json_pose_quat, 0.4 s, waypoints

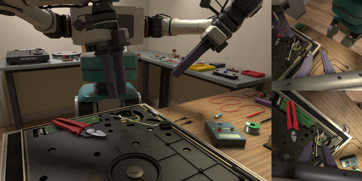R 527 -24 220, 15 15 -98, -70 71 0, 33. L 469 174 255, -31 -56 -77, -88 48 0, 30. Base. Camera 1042 -98 401, -92 22 -32, 23 97 1
{"right": {"position": [0.527, -0.024, 0.220], "rotation": [0.096, -0.379, 0.920, 0.040], "gripper": 0.033}, "left": {"position": [0.469, 0.174, 0.255], "rotation": [0.292, 0.481, -0.808, 0.174], "gripper": 0.030}, "base": [0.000, 0.000, 0.000]}

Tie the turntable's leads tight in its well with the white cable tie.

{"right": {"position": [0.539, -0.006, 0.166], "rotation": [0.096, -0.378, 0.920, 0.040], "gripper": 0.013}, "left": {"position": [0.469, 0.174, 0.254]}}
